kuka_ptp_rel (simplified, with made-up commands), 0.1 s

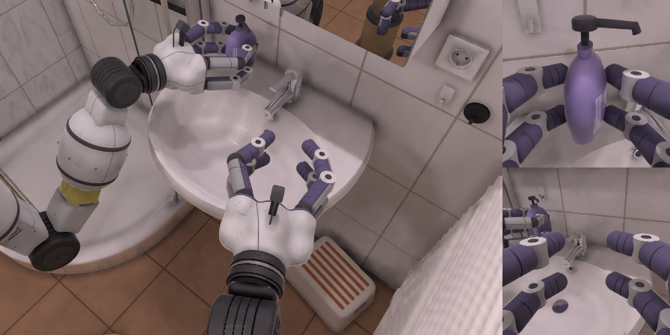R joints 46 10 -48 112 -139 49 -78, 700 231 231, 44 88 -18, 89 -46 -5, 50, tips 29 -38 235, 29 37 235, -29 38 235, -29 -39 235. L joints 10 -1 24 136 -1 -68 86, 708 637 138, 89 38 -24, 39 -92 0, 40, tips 30 33 234, 29 -32 234, -29 -34 234, -29 34 234. Torso joints 559. Camera 521 -192 888, 14 53 -84, 97 -24 1

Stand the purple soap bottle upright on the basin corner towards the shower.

R: PTP_REL {A1 0.15, A2 -0.13, A3 0.01, A4 -0.13, A5 0.03, A6 0.07, A7 0.03}
L: PTP_REL {A1 -0.89, A2 0.49, A3 1.26, A4 -1.58, A5 0.80, A6 2.50, A7 -0.03}
L: GRIP(25.6)
SET_torso({t1 -1.7})
